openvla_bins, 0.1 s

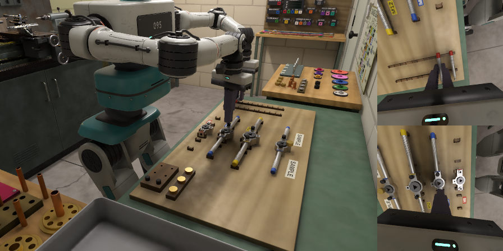R 139 -24 955, 0 90 44, -75 -29 59, 0. L 222 -125 1202, 0 89 45, -87 -22 44, 11. Base. Camera 483, 0 -90 -45

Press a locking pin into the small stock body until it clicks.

119 133 118 128 126 127 46 124 130 122 128 155 141 0 128 128 128
